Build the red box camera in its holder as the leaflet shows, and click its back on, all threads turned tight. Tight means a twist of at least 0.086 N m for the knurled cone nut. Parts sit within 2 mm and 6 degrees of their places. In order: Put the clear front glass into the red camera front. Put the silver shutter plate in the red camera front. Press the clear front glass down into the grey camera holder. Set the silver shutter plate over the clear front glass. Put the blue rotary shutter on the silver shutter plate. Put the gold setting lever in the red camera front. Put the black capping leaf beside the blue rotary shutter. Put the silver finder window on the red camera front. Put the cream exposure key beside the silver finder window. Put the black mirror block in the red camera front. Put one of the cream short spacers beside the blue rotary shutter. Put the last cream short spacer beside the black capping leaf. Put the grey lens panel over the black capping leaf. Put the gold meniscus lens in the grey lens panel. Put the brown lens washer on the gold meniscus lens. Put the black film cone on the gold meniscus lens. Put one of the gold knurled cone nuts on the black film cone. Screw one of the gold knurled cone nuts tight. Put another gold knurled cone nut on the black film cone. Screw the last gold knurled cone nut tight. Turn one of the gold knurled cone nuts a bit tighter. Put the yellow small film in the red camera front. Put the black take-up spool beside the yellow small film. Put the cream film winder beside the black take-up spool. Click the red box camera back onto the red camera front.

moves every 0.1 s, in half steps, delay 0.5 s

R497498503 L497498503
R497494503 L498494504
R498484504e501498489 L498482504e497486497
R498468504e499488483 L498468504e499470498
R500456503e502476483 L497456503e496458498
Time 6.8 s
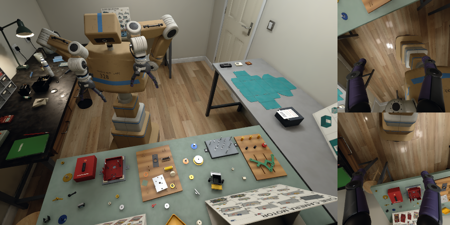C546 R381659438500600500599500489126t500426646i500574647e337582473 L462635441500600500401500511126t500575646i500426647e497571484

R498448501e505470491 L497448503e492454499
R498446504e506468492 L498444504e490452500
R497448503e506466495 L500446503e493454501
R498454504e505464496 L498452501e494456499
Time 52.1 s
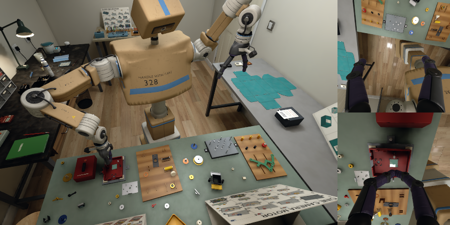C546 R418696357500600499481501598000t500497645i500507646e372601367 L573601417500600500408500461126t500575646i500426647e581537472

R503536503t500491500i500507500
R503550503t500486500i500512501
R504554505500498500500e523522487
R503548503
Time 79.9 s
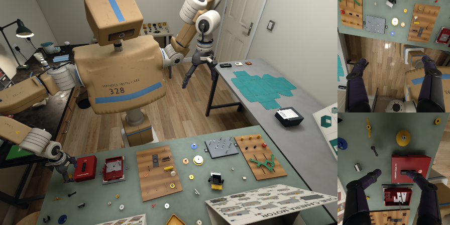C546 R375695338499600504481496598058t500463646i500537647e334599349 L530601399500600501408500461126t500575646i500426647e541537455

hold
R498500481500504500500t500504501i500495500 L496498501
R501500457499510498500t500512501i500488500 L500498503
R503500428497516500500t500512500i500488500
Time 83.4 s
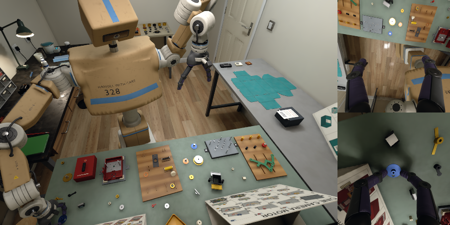C546 R372716294500600500506500600028t500477646i500522647e355614336 L526601397500600500408500461126t500575646i500426647e535537452

hold
R498498501t500505500i500495500
Rt500502499i500497499
Rt500505498i500492497
Rt500506497i500489496
hold
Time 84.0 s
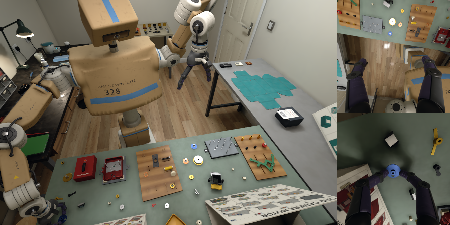C546 R372716294500600500506500600022t500481646i500520647e355614336 L526601397500600500408500461126t500575646i500426647e535537452

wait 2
R500492503
R500484503
R500472503
R501464504
R501462504
R501466502e500476497
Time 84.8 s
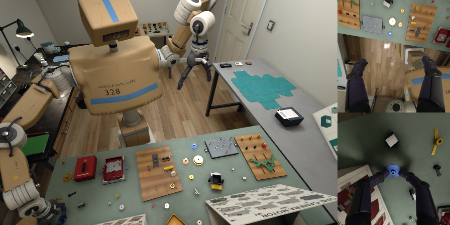C546 R372716294500600500506500600020t500482646i500519647e355614336 L526601397500600500408500461126t500575646i500426647e535537452

R500478503
hold
hold
R500496503
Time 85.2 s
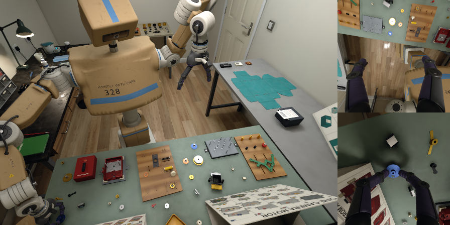C546 R371712294500600500506500600020t500482646i500519647e353611336 L526601397500600500408500461126t500575646i500426647e535537452

R501492504
R507476512500498500500
R515456524
R531440544500496500500
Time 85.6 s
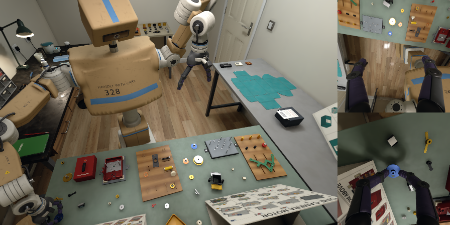C546 R372708294500600500506500600020t500482646i500519647e352607336 L526601397500600500408500461126t500575646i500426647e535537452

R547436567502494499500
R561458587502490499500
R570482601503490500500
R575496607503490500500
R578498607503490500500e537504488
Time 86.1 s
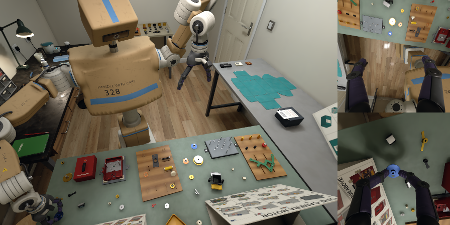C546 R373704296500600500505500600020t500482646i500519647e349604336 L526601397500600500408500461126t500575646i500426647e535537452

R578500607503488497500e548502483
R574498605503488497500
R572498606502490499500
R575498607503490500500
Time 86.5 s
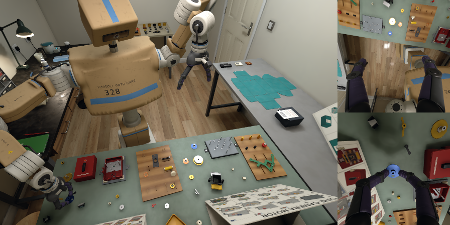C546 R385695312500600500499500600020t500482646i500519647e345600337 L526601397500600500408500461126t500575646i500426647e535537452

R574498602504490499500
R569502599503490497500e607498500
R547522570502492499500e585506505
R526544541e552526506
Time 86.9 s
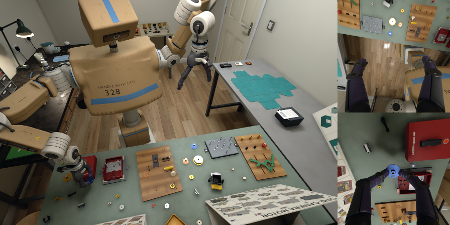C546 R401695334501600500491500600020t500482646i500519647e353600335 L526601397500600500408500461126t500575646i500426647e534537452

R508554516e518546506
R500544503e499546506
R496528501
hold
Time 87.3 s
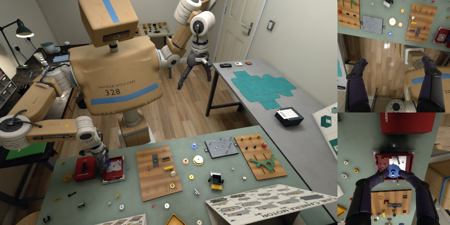C546 R416695355501600501484499599020t500482646i500519647e374602333 L527601397500600500408500461126t500575646i500426647e534537452

hold
hold
R498508504
R498516504499502498500
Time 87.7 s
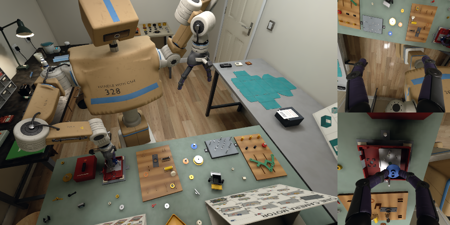C546 R420705360500600502482498598020t500482646i500519647e381609334 L527601397500600500408500461126t500575646i500426647e535537452

R497516503
R497510503
R498504501
hold
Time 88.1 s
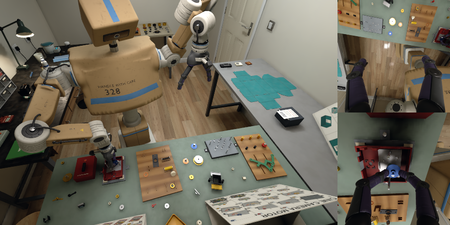C546 R420707360501600502482498598020t500482646i500519647e380611334 L527601398500600500408500461126t500575646i500426647e535537452

hold
R498500501
R498496501
R497496500
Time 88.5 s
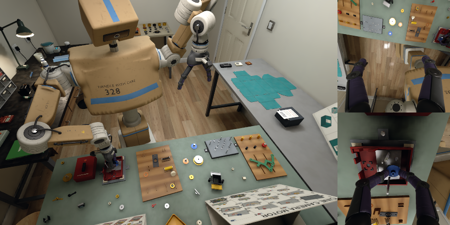C546 R420710361501600502483499599020t500482646i500519646e380613335 L527601398500600500408500461126t500575646i500426647e535537452

R499498498
R500498500
R503498503
R501498504
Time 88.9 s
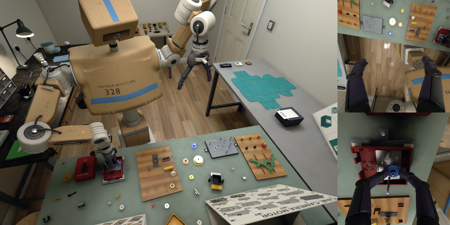C546 R420710361501600502483499599020t500482646i500519647e380613335 L527601397500600500408500461126t500575646i500426647e535537452

R498498507
R494498505
R493498504
R494498499
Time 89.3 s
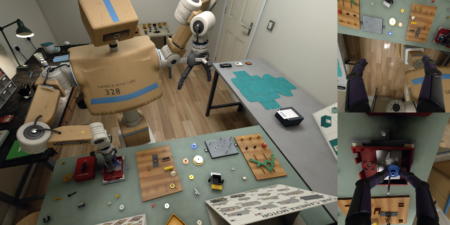C546 R420709360501600502483499599020t500482646i500519647e380613335 L527601397500600500408500461126t500575646i500426647e535537452

R496500495
R499500496
R503498497
R506496501
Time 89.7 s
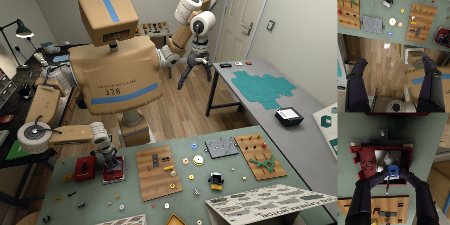C546 R420710361501600502483499598020t500482646i500519647e380613335 L527601397500600500408500461126t500575646i500426647e535537452

R504498505
R499500506
R495502504
hold
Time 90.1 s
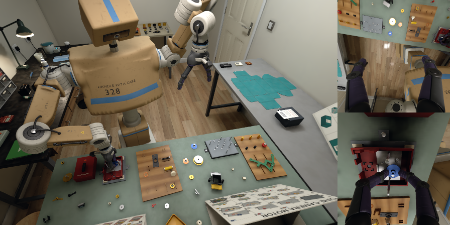C546 R419710360501600502483499598020t500481646i500518647e379613335 L527601397500600500408500461126t500575646i500426647e535537452

R497500503
hold
hold
hold
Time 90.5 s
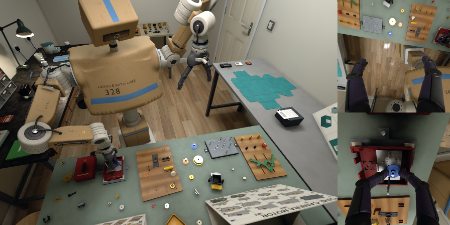C546 R420710360501600502483499599020t500481646i500518647e380613335 L527601397500600500408500461126t500575646i500426647e535537452

hold
hold
R497498500
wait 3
R500500503
R500504503
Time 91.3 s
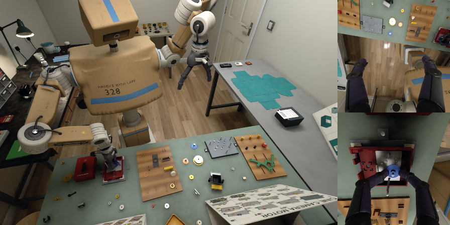C546 R420710361501600502483499599020t500481646i500518647e380614335 L527601397500600500408500461126t500575646i500426647e535537452

R498506501
R498506501
hold
hold
Rt500507498
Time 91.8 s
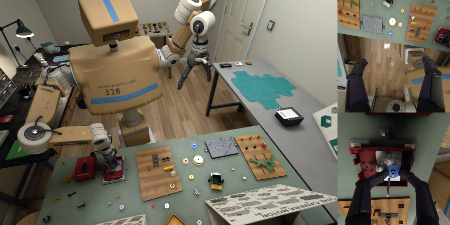C546 R420711360501600502483499598020t500481646i500518647e380614335 L527601397500600500408500461126t500575646i500426647e535537452

Rt500505499i500494498
Rt500500499i500499499
Rt500497500i500503500
Ri500504500
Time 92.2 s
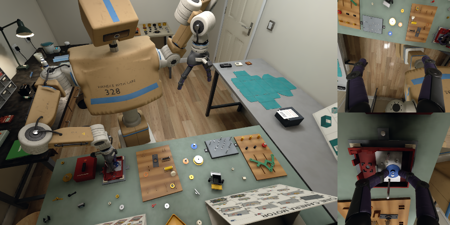C546 R420712360501600502483499599020t500481646i500518646e380615335 L527601397500600500408500461126t500575646i500426647e535537452

Rt500497501i500505501
Ri500506501
Ri500506501
Rt500498500i500507501
Rt500498500
Rt500498500i500507501
Rt500496501i500509502
Ri500510502
Ri500511502
Ri500511502
Rt500498500i500512502
hold
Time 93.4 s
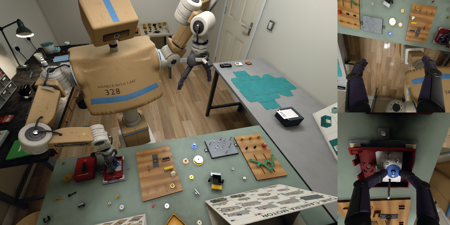C546 R420712360501600502483499599026t500477646i500519646e380615335 L527601397500600500408500461126t500575646i500426647e535537452

Ri500512502
R498498507i500513502
R498486507t500501500
R498470507i500513502
R497446505t500502500
R497426503
R498428501i500494499
R498444501i500491499e506446498
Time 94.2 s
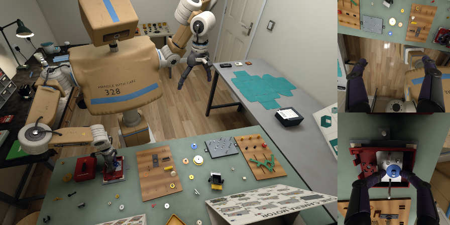C546 R420712360501600501483499599030t500474646i500521646e380614335 L527601397500600500408500461126t500575646i500426647e535537452

R498468501i500491499
R498486501
hold
hold
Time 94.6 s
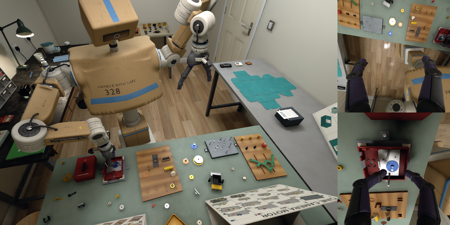C546 R419701361502600501483499598041t500476646i500533648e379608334 L527601398500600500408500461126t500575646i500426647e535537452

R479498487498502501500t500505500i500494500
R455498470498506501500
R425500450500512500500t500505500i500494500
R404502437500516500500t500503499i500496498
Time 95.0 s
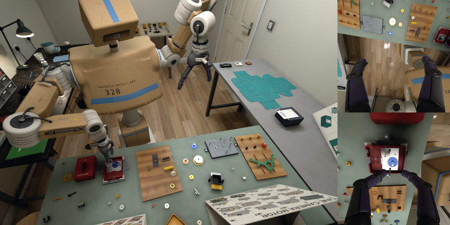C546 R419694361502600501483499599032t500476646i500525647e379600333 L527601397500600500408500461126t500575646i500426647e535537452

R393502430500516500500t500506498i500491497
R389500425498518501500t500502499i500497499e375490528
R391500427498518501500t500504499i500494499e390488536
R392500426498518501500t500498502i500503502
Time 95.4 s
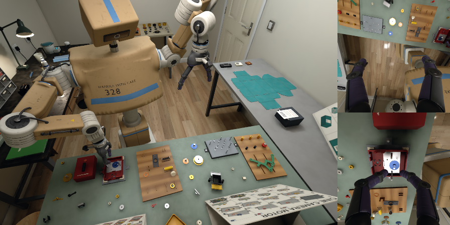C546 R415694357501600501485499599024t500480646i500520647e374600333 L527601397500600500408500461126t500575646i500426647e535537452

R393500427498516501500t500498501
R393504427498516501500
R400520432498516501500t500499500
R408536439497516503500i500501500
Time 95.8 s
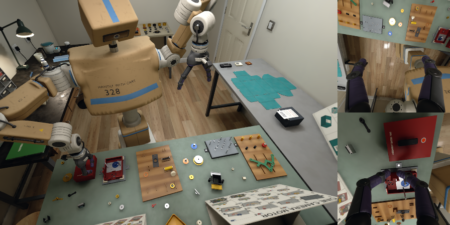C546 R394695343501600501497499600012t500485645i500513645e347599337 L526601397500600500408500461126t500575646i500426647e535537452

R432538455497512503500
R453534468497508503500
R481516487
R496502498
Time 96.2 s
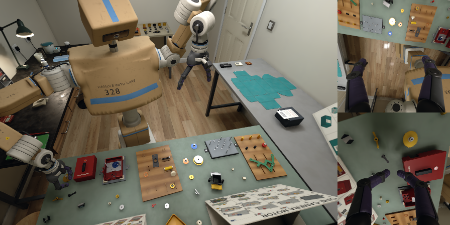C546 R371696327501600501509499600015t500483646i500515647e329599346 L526601397500600500408500461126t500575646i500426647e535537452

hold
hold
hold
hold
